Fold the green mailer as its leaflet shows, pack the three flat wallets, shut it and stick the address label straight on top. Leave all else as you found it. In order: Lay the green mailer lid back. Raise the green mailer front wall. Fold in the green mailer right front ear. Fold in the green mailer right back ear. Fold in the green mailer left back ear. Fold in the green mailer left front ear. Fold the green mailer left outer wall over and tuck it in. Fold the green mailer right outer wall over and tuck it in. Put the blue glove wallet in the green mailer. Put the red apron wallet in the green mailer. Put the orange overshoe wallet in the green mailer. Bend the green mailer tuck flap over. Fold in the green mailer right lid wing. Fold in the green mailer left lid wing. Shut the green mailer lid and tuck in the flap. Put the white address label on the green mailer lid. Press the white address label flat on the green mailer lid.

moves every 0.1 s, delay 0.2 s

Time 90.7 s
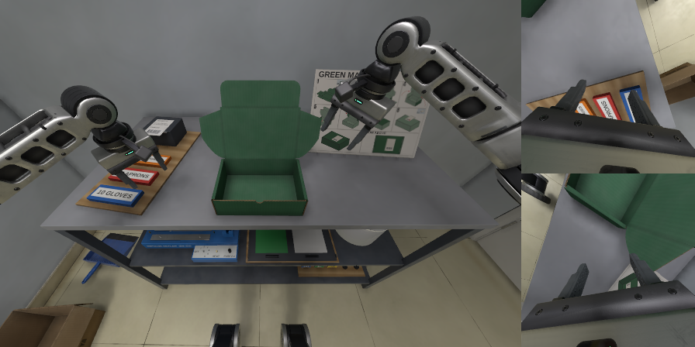C545 R551567350484598514437479575075e600544290 L419592334498599513436508424076e383556268 E500546

R494476539493525511500e466477521 L446510495494473498500
R487479537493524511500 L455508496495477498500
R473485531494523510500 L477504498497488499500
R468492522495519508500 L494501499
R481497511497510504500
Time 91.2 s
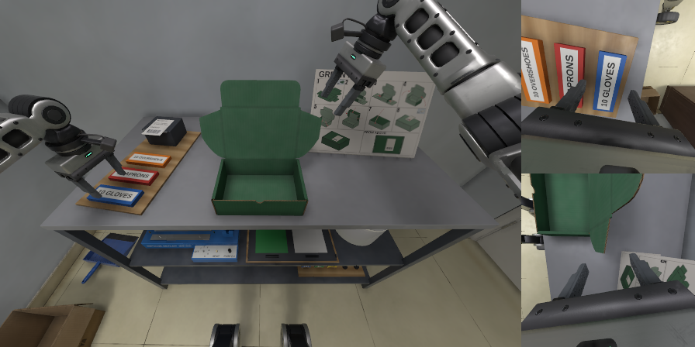C545 R548554370468594510484484597075e583532301 L391597332500600500481500402076e379553261 E500546

R495500503500503501500
hold
hold
hold
hold
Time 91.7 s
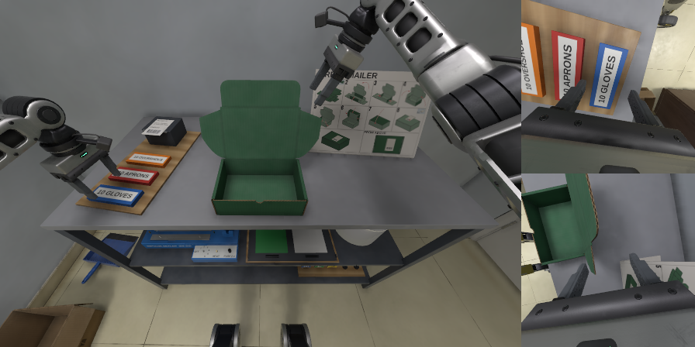C545 R539552376463592512503488599075e574528304 L389597331500600499483499401076e379553261 E500546

R500500500 L500499499
hold
hold
L499502500
L498512500
L496522500
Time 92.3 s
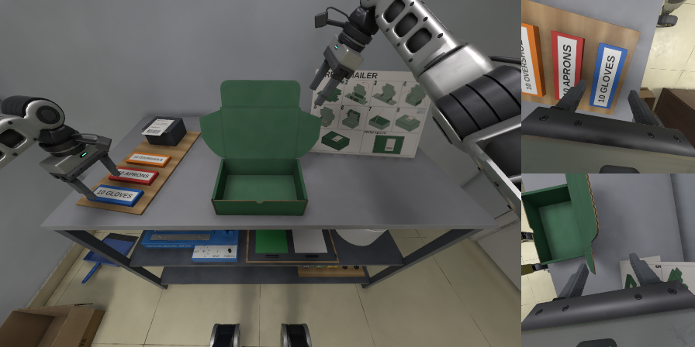C545 R539552376463592512502488599075e574528304 L389597331500600500483500401076e379553261 E500546

L497523501
L499520501500499500500
L500517500
L500515499
L500509500
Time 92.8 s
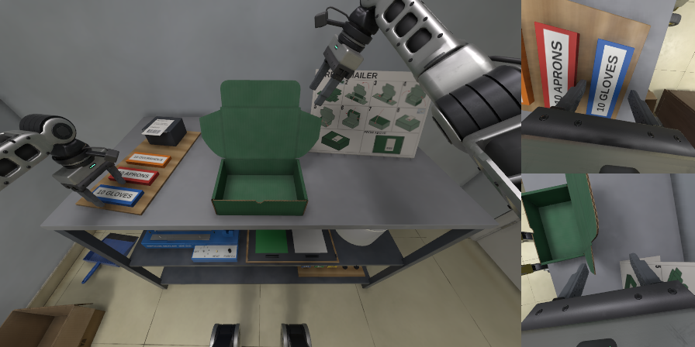C545 R539552376463592512502488599075e574528304 L388608331500600499484499401076e379555260 E500546

hold
hold
L500500500
L500500500500500500475
hold
hold
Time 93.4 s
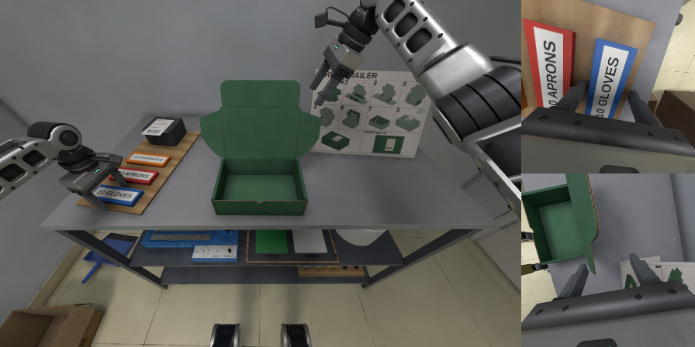C545 R539552376463592512502488599075e574528304 L388611331500600499484499401076e380557260 E500546

hold
hold
L500500500500500500496
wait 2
L502486500
L507472500
L522471502500499500500
L539478503
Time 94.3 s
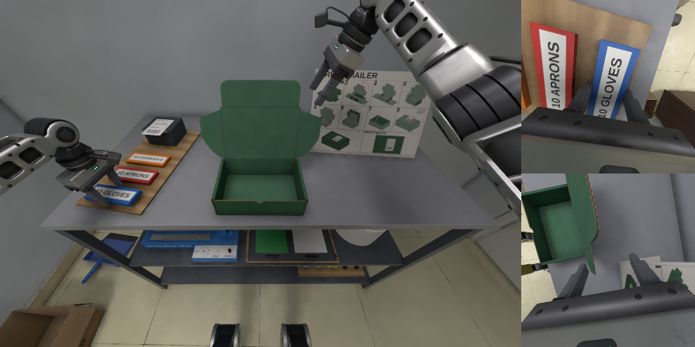C545 R539552376463592512502488599075e574528304 L389607331500600499484499401055e380556260 E500546

L550482503500498500500
L555484503
L556485504500498500500e514500524
L556486504500497500500e513491526
L556485503e514486528
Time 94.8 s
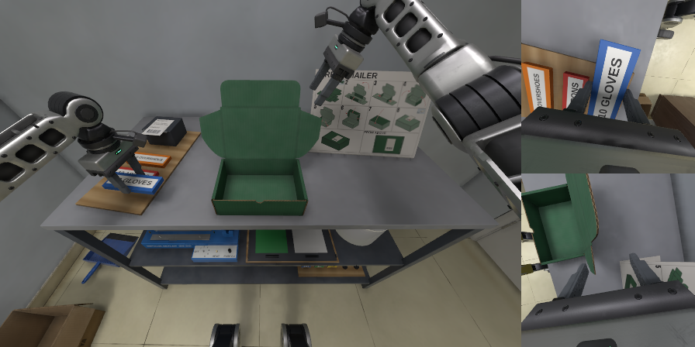C545 R539552376463592512502488599075e574528304 L413595333500600500486500401055e384557267 E500546

L557486503500498499500e517485529
L557488504500497499500e520482530
L557491504e526486531
L557495504500498499500e530489530
L558498503500497499500e534493528
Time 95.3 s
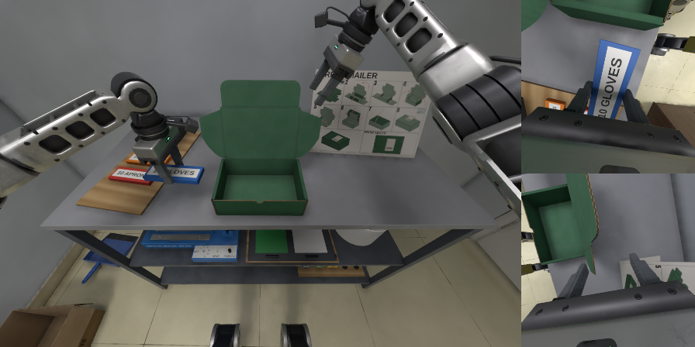C545 R539552376463592512502488599075e574528304 L444588335500600500491500400055e393550283 E500546

L557499503500497500500
L558500503500498500500
L558500504500498500500
L557501504500498500500
L555503503501498499500
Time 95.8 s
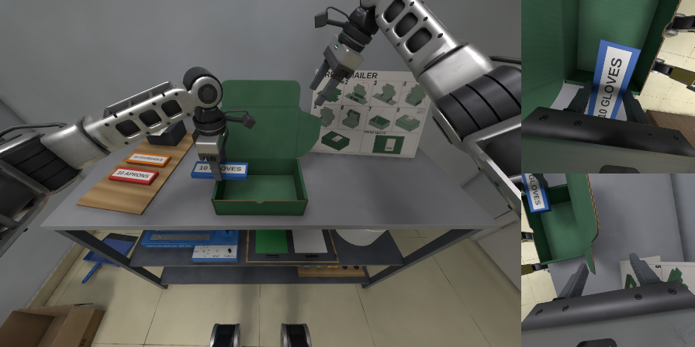C545 R539552376463592512502488599075e574528304 L476587336500600499496499400055e414547298 E500546

L549509503501498499500
L530525502
L511541500
L501545500
L500540500
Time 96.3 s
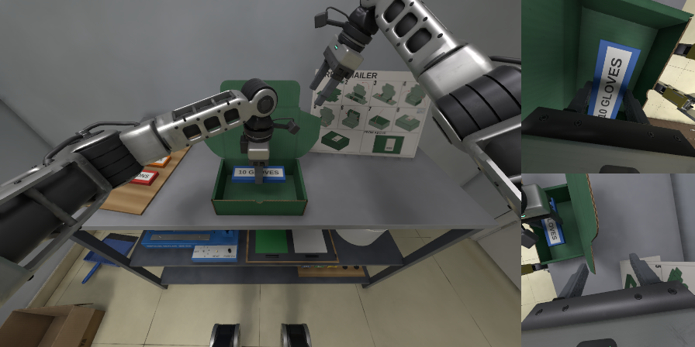C545 R539552376463592512502488599075e574528304 L500595338500600500499500400055e436549305 E500546

L500531500
L500522500
L500511500
hold
L500502499
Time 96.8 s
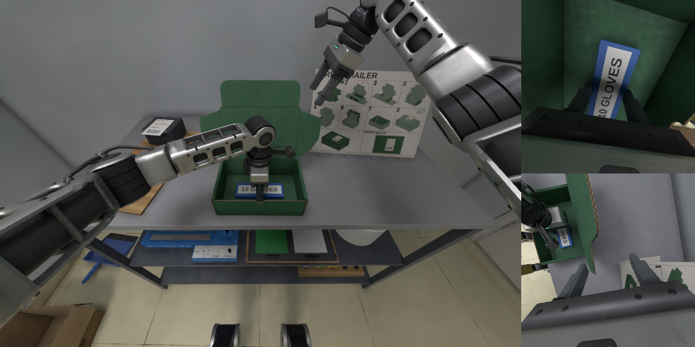C545 R539552376463592512502488599075e574528304 L500612338500600500499500400055e437558302 E500546

hold
L500500500
hold
hold
hold
L500500500500500500521
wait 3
L500499500
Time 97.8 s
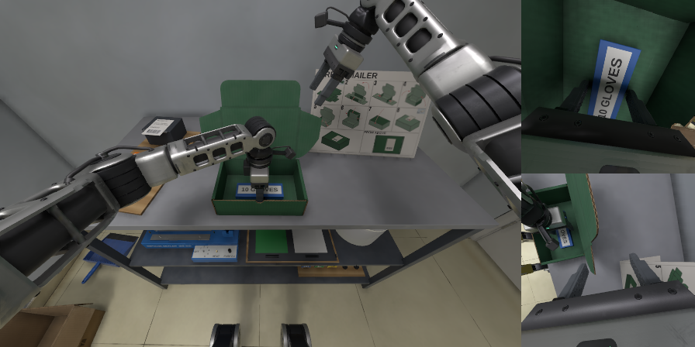C545 R539552376463592512502488599075e574528304 L500612338500600500499500400076e437559302 E500546

L500482500
L500460500
L498449500
L495450500
L480464500
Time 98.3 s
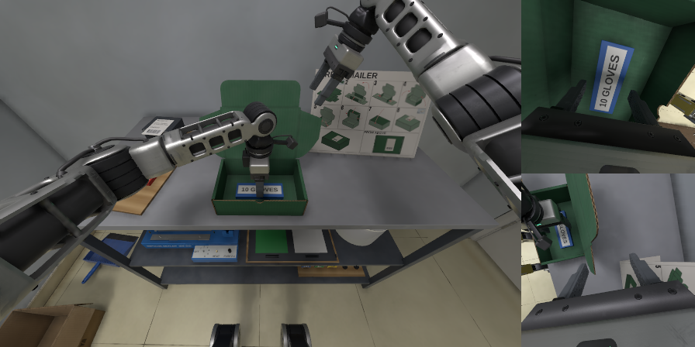C545 R539552376463592512502488599075e574528304 L500601338500600500499500400076e437555303 E500546

L461482500499502500500e464484497
L449493499e453486492
L445497499500502500500e452493486
L444499499500502500500
L444500499500502500500
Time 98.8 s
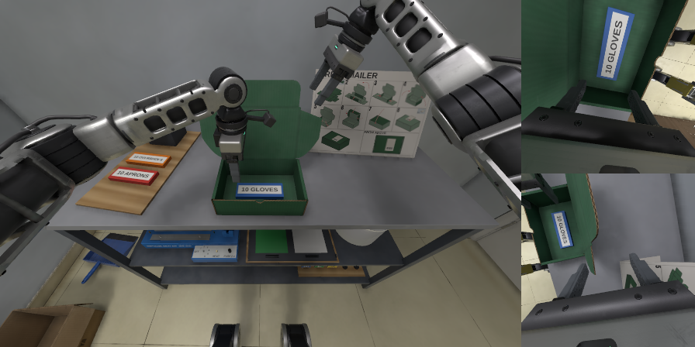C545 R539552376463592512502488599075e574528304 L482587337500600500497500400076e423545303 E500546

L444500500499503501500
L444500501499503501500
L445502503500502500500
L446504506500502500500
L446506509
